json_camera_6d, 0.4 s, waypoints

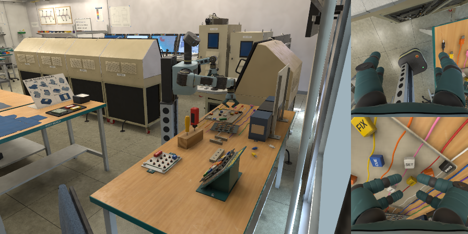R 472 -71 2060, 1 99 14, 100 -1 0, 24, tips 19 -20 109, 19 20 109, -19 20 109, -19 -20 109. L 368 -352 2394, 1 94 35, 70 24 -67, 112, tips 19 66 131, 19 -66 131, -19 -66 131, -19 66 131. Base. Camera 703, -1 -94 -35
{"right": {"position": [0.472, -0.071, 2.060], "rotation": [0.000, -0.144, 0.990, 1.000, -0.013, -0.002], "gripper": 0.024, "thumb": [0.019, -0.020, 0.109], "index": [0.019, 0.020, 0.109], "middle": [-0.019, 0.020, 0.109], "ring": [-0.019, -0.020, 0.109]}, "left": {"position": [0.368, -0.352, 2.394], "rotation": [0.710, -0.256, 0.656, 0.704, 0.240, -0.668], "gripper": 0.112, "thumb": [0.019, 0.066, 0.131], "index": [0.019, -0.066, 0.131], "middle": [-0.019, -0.066, 0.131], "ring": [-0.019, 0.066, 0.131]}, "base": [0.000, 0.000, 0.000]}

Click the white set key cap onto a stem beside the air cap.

{"right": {"position": [0.473, -0.041, 2.073], "rotation": [-0.011, -0.149, 0.989, 1.000, -0.021, 0.008], "gripper": 0.017, "thumb": [0.019, -0.015, 0.109], "index": [0.019, 0.015, 0.109], "middle": [-0.019, 0.015, 0.109], "ring": [-0.019, -0.015, 0.109]}, "left": {"position": [0.369, -0.351, 2.395], "rotation": [0.710, -0.255, 0.656, 0.704, 0.240, -0.669], "gripper": 0.112, "thumb": [0.019, 0.066, 0.131], "index": [0.019, -0.066, 0.131], "middle": [-0.019, -0.066, 0.131], "ring": [-0.019, 0.066, 0.131]}, "base": [0.000, 0.000, 0.000]}
